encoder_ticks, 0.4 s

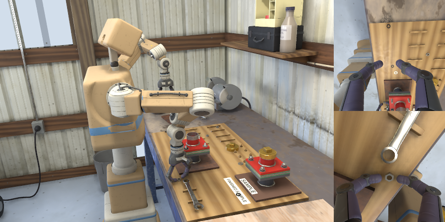R joints 92 20 -127 128 -59 -21 -15, 239 -202 18, 0 0 -100, -90 -44 0, 28, tips 0 -23 130, 0 22 130. L joints 135 46 -120 132 -73 25 -8, 300 296 242, 0 0 -100, 100 0 0, 27, tips 0 22 146, 0 -21 147. Torso joints 584. Base. Camera -5 -1338 740, 17 93 -32, 98 -20 -7
3092,2278,598,3505,1378,1811,1881,28,0,-23,130,0,22,130,3586,2566,682,3546,1220,2328,1956,27,0,22,146,0,-21,147,584,0,0,2048

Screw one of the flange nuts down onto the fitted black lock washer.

3087,2278,589,3498,1389,1805,1874,22,0,-17,130,0,17,130,3587,2567,683,3547,1220,2329,1956,27,0,22,146,0,-22,146,584,0,0,2048
